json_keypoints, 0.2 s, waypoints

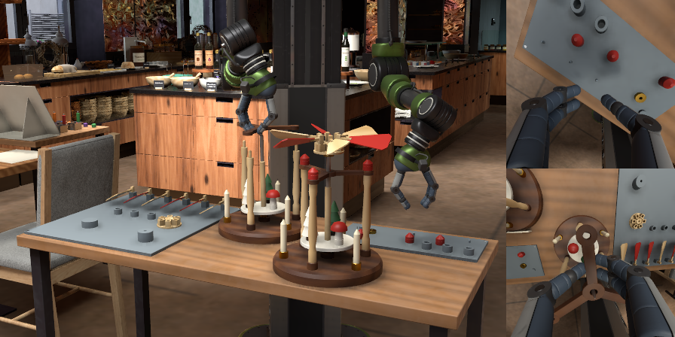R 385 -175 279, -6 -10 -99, -41 -90 12, 10, tips 0 -14 144, 12 13 146, -12 13 146. L 432 236 88, -1 12 -99, 2 -99 -12, 29, tips 0 24 146, 12 -23 147, -12 -23 147. Base. Camera 2119 -200 539, -98 1 -21, 1 100 -1
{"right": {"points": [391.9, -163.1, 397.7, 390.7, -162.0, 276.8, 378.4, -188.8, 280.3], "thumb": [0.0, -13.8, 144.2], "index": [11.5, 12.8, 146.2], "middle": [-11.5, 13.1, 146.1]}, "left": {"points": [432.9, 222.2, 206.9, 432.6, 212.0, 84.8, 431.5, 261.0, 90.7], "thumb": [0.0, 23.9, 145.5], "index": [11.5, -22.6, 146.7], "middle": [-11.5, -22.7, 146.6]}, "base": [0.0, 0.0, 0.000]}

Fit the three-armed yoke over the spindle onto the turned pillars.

{"right": {"points": [391.9, -163.0, 390.2, 388.8, -166.2, 269.9, 380.5, -184.3, 272.3], "thumb": [0.0, 7.5, 134.0], "index": [11.5, -8.0, 136.3], "middle": [-11.5, -8.6, 135.3]}, "left": {"points": [432.7, 222.3, 207.0, 432.4, 212.0, 84.9, 431.4, 261.2, 90.8], "thumb": [0.0, 24.1, 145.6], "index": [11.5, -22.9, 146.8], "middle": [-11.5, -22.2, 146.9]}, "base": [0.0, 0.1, 0.001]}
